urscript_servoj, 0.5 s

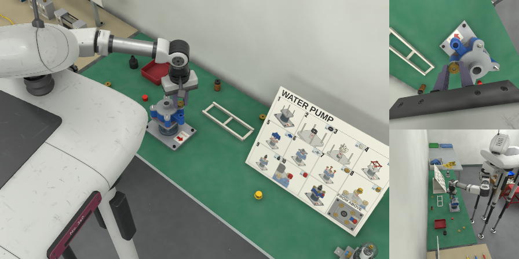R joints -58 103 94 122 81 80 -110, 648 -21 144, -1 1 -100, -73 68 1, 23. Torso joints 667. Base. Camera -206 -543 1250, 55 30 -78, 47 -88 -1
servoj([-1.0067, 1.7967, 1.6414, 2.1306, 1.4118, 1.4023, -1.9243])
rq_move(201)
set_torso([0.667])
set_base([0.000, 0.000, 0.0000])

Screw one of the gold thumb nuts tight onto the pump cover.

servoj([-1.0077, 1.7274, 1.6076, 2.1291, 1.4528, 1.4693, -0.7797])
rq_move(213)
set_torso([0.669])
set_base([0.000, 0.000, -0.0001])
